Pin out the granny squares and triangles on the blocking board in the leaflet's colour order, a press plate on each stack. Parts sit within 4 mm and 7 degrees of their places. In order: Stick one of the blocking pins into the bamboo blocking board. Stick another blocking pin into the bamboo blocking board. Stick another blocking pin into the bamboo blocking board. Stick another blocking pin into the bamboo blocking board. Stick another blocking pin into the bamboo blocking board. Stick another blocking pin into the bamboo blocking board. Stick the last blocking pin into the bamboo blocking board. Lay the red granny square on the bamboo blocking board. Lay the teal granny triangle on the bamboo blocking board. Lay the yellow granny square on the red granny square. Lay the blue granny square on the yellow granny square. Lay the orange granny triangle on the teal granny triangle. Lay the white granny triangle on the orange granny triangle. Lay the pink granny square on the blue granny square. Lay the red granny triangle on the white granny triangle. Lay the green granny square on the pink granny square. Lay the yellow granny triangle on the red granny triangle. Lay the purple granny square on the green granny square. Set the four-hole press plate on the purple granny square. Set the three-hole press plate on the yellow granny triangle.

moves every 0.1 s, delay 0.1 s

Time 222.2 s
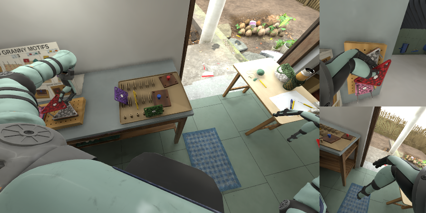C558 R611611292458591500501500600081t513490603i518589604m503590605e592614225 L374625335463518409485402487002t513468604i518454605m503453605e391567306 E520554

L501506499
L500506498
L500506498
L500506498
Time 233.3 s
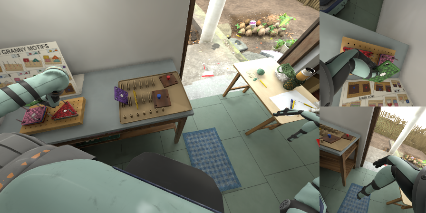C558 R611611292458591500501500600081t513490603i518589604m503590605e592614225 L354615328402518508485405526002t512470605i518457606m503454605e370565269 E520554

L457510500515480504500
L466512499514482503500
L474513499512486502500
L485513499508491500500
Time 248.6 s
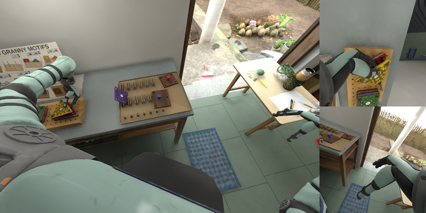C558 R611611292458591500501500600081t513490603i518589604m503590605e592614225 L374634335463529412479405477002t514468604i518454605m503453605e389572302 E520554

L500496497506501497500t500499500i500501500m500501500
L500496497507501496500t500501500i500499500m500499500
L500497498507500495500t500502500i500498500m500498500
L500499499509499494500t500502500i500498500m500497500
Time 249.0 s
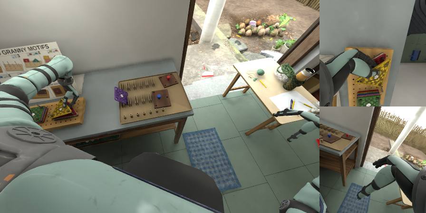C558 R611611292458591500501500600081t513490603i518589604m503590605e592614225 L374633334463538415474408470004t514469605i518452606m503452605e384569297 E520554

L501500501510499493500t500503500i500497500m500497500
L503500503509500494500t500506500i500495500m500494500
L504499505506500496500
L506497508503500498500m500497500
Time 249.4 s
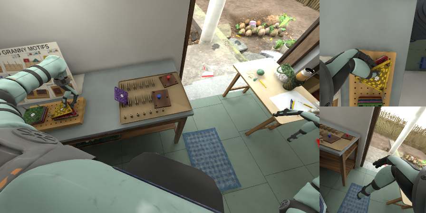C558 R611611292458591500501500600081t513490603i518589604m503590605e592614225 L375634336468552421466416458013t513473605i518448606m503448605e381568293 E520554

L508494509t499501500
L505487505501501498500
L503480501501502495500
L506476500503504488500
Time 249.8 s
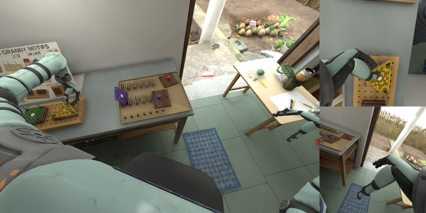C558 R611611292458591500501500600081t513490603i518589604m503590605e592614225 L377631339469555423463418456017t513475605i518446606m503446605e381565294 E520554

L512477501505507482500
L518479503507509478500
L523481505509510475500
L527485507511511474500
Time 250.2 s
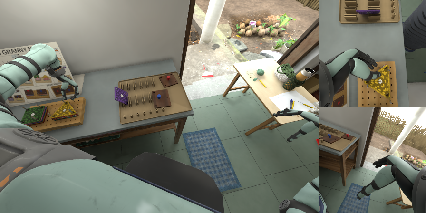C558 R611611292458591500501500600081t513490603i518589604m503590605e592614225 L384622341478570432437436456017t512475605i518446606m503446605e379562291 E520554

L529489507513511475500
L530491507515510475500
L530493507516509476500
L531496506517508477500
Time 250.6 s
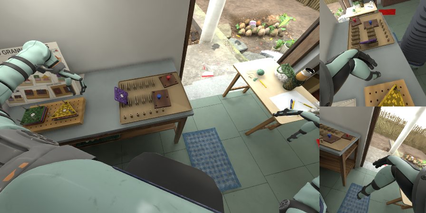C558 R611611292458591500501500600081t513490603i518589604m503590605e592614225 L395618345495585448414470459017t513475605i518446606m503446605e378565288 E520554

L531499506518507477500
L531501507519506478500
L532503507521505479500
L531506506522504480500
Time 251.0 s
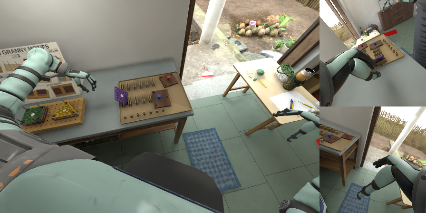C558 R611611292458591500501500600081t513490603i518589604m503590605e592614225 L412619350525594476407517469017t512475605i518446606m503446605e380580283 E520554

L529509505521503482500
L526512504519502485500
L521514503516501488500
L515513502511500492500
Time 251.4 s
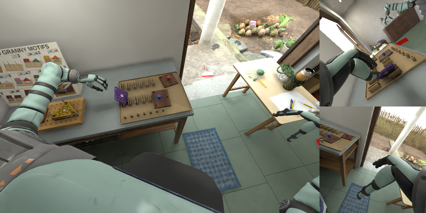C558 R611611292458591500501500600081t513490603i518589604m503590605e592614225 L425624353548587502414548483017t512475605i518446606m503446605e388595279 E520554

L510511500506500496500
L506506499
L502502499
L500499499500500500500
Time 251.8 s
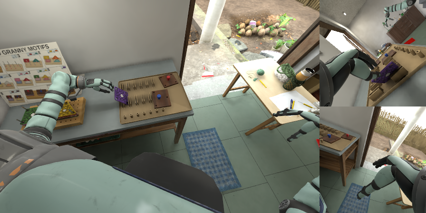C558 R611611292458591500501500600081t513490603i518589604m503590605e592614225 L429628354553584509417554487017t512475605i518446606m503446605e391599278 E520554

hold
hold
L501501499501498497500
L502505499501496495500
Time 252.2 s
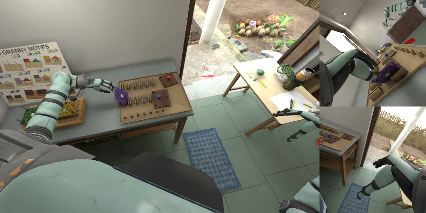C558 R611611292458591500501500600081t513490603i518589604m503590605e592614225 L429629354555583510418556486017t512475605i518446606m503446605e392600278 E520554

L504507499501497496500
L506508500500499498500
L507509500500499499500
L507508500
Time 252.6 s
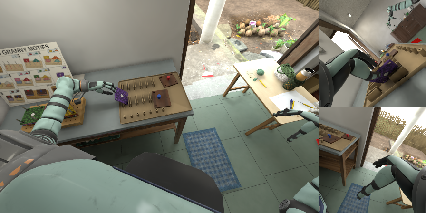C558 R611611292458591500501500600081t513490603i518589604m503590605e592614225 L431633355558580512421559484017t512475605i518446606m503446605e395603277 E520554

L505506500
L503504500
L502501499
L501499499
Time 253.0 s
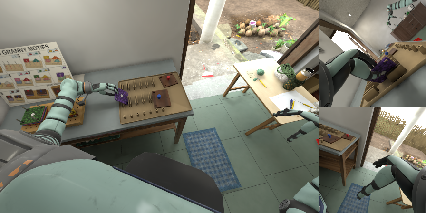C558 R611611292458591500501500600081t513490603i518589604m503590605e592614225 L433635355558580512421559484017t512475605i518446606m503446605e396604277 E520554

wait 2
Lt500494500i500506500m500505500
hold
Lt500494500i500507500m500505500
Lt500494500i500507500m500505500
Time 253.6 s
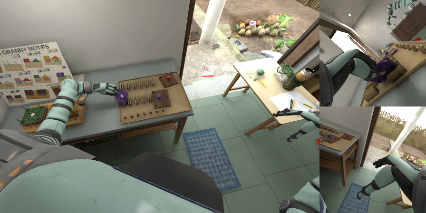C558 R611611292458591500501500600081t513490603i518589604m503590605e592614225 L433635355558580512421559484007t513470605i518451606m503450605e396604277 E520554

Lt500494500i500507500m500505500
Li500502499m500505500
Lt501495498i499506498m500501499
Lt501491496i499508497m500502498
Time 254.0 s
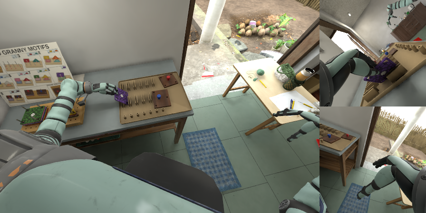C558 R611611292458591500501500600081t513490603i518589604m503590605e592614226 L433635355558580513421559484003t513468606i518453606m503453606e396604277 E520554

L500495499t501490496i499509497
L500486499500500501500
L496477498499500505500
L492469496498500511500
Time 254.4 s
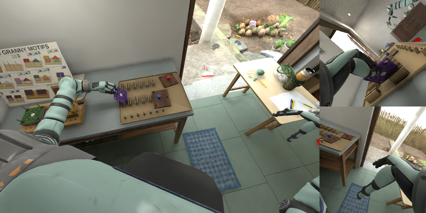C558 R611611292458591500501500600081t513490603i518589604m503590605e592614225 L432630355555583512419556483002t512468605i518454606m503453605e393602276 E520554

L485465494497500516500
L475464491495500521500
L467466489495501524500
L461471488495501525500
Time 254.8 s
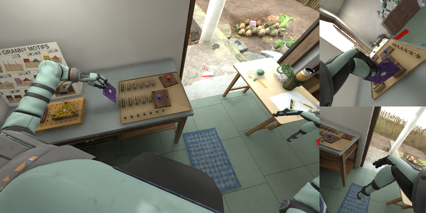C558 R611611292458591500501500600081t513490603i518589604m503590605e592614225 L421616351527596507406527481002t512468605i518454606m503452605e380586275 E520554

L458475487494500525500
L456478486494500525500
L455481486494500525500
L454485486494500525500
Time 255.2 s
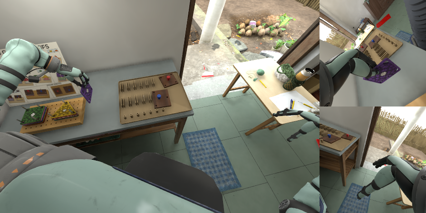C558 R611611292458591500501500600081t513490603i518589604m503590605e592614226 L400607346488599498403488480002t512468605i518454606m503452605e371565273 E520554

L453487485495500526500
L452490485495500526500
L452493485494500526500
L452495485494500526500
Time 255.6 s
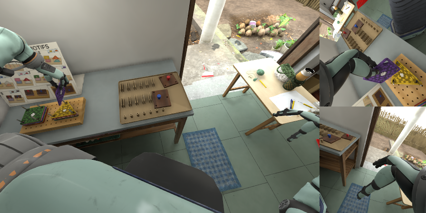C558 R611611292458591500501500600081t513490603i518589604m503590605e592614226 L377602339451587491415451482002t512468605i518454606m503452605e369553270 E520554

L452498485494500526500
L452502485494500527500
L453505485494500528500
L454510485494500528500e499502498
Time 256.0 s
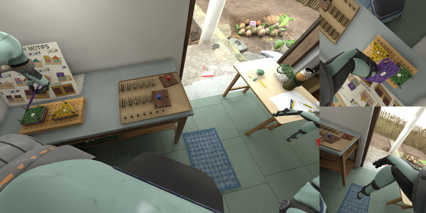C558 R611611292458591500501500600081t513490603i518589604m503590605e592614226 L355603333421560485442420488002t512468605i518454606m503452605e368549269 E520554

Re501500499 L458518486494500527500
L463526487494500527500
L473532490495500523500
L485535494497500515500
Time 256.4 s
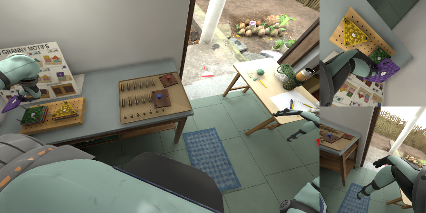C558 R611611293458591500501500600081t513490603i518589604m503590605e592614225 L338612329405523480477403495002t512468605i518454606m503452605e369553272 E520554

L495533497499501508500
L500525498
L501516498500500501500
L501507498500500500500
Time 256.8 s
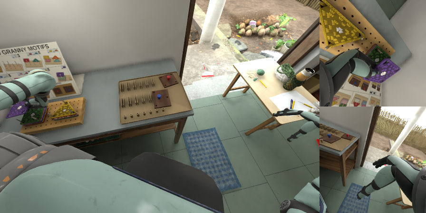C558 R611611292458591500501500600081t513490603i518589604m503590605e592614225 L337624328403516480485401497002t512468605i518454606m503452605e371563273 E520554

hold
hold
hold
hold
L502502498504499499500
